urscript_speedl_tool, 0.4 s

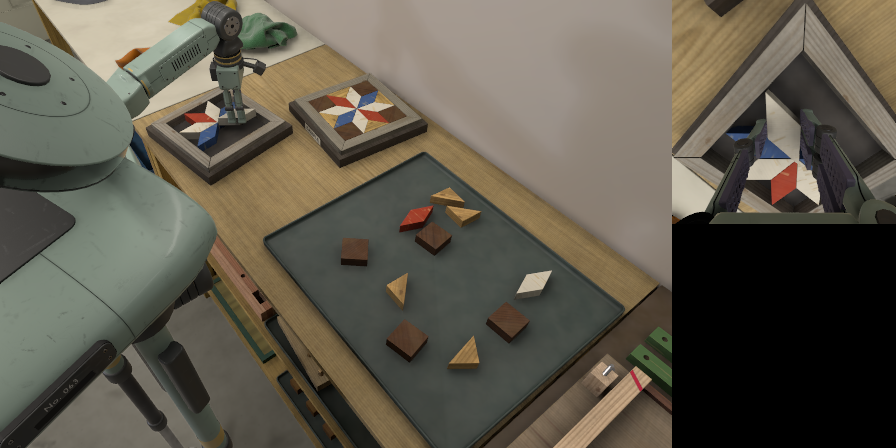R -259 820 1092, -1 100 0, 2 0 -100, 38. Base. Camera 882, 0 76 65, 100 1 0

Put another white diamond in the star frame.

speedl(in_tool([-0.002, 0.000, 0.026, 0.00, 0.00, 0.00]), a=5)
rq_move(255)
set_base([0.000, 0.000, 0.000])
